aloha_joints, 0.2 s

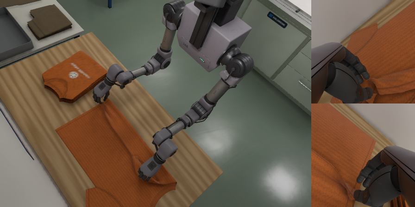R joints 0 -4 101 -3 -63 -1, 484 -250 68, 2 0 -100, 100 0 2, 13, tips 15 32 124, 22 61 126, 5 61 126, -12 61 121, -31 62 109. L joints 13 -3 87 -2 -62 0, 564 252 79, 3 0 -100, -100 1 -3, 16, tips 15 -31 124, 22 -61 125, 5 -61 125, -12 -61 122, -31 -63 109. Torso joints 554. Base. Camera 928 443 1362, -45 -31 -84, -74 65 16
[0.222, -0.046, 1.524, -0.042, -1.074, -0.004, 0.16, 0.015, -0.031, 0.124, 0.022, -0.061, 0.125, 0.005, -0.061, 0.125, -0.012, -0.061, 0.122, -0.031, -0.063, 0.109, -0.005, -0.066, 1.770, -0.058, -1.103, -0.011, 0.14, 0.015, 0.032, 0.124, 0.022, 0.061, 0.126, 0.005, 0.061, 0.126, -0.012, 0.061, 0.121, -0.031, 0.062, 0.109, 0.554, 0.000, 0.000, 0.000]

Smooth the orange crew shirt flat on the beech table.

[0.166, -0.051, 1.583, -0.048, -1.074, -0.007, 0.13, 0.015, -0.032, 0.124, 0.022, -0.060, 0.125, 0.005, -0.061, 0.125, -0.012, -0.061, 0.122, -0.031, -0.062, 0.109, -0.042, -0.071, 1.799, -0.063, -1.092, -0.015, 0.13, 0.014, 0.033, 0.124, 0.022, 0.060, 0.126, 0.005, 0.060, 0.125, -0.012, 0.061, 0.121, -0.031, 0.062, 0.109, 0.554, 0.000, 0.000, 0.000]
